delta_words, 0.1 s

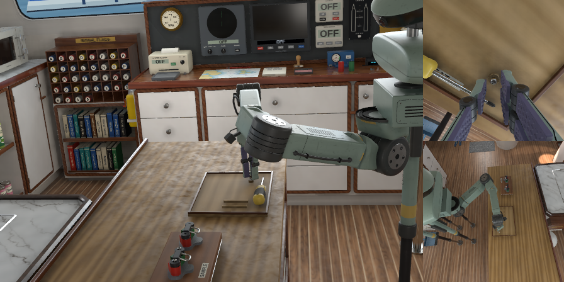R 80 646 1612, 0 100 0, -45 0 90, 19. Base. Camera 685, -2 31 95, 100 7 0

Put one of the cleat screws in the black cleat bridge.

R up 1 close 12 B500500500
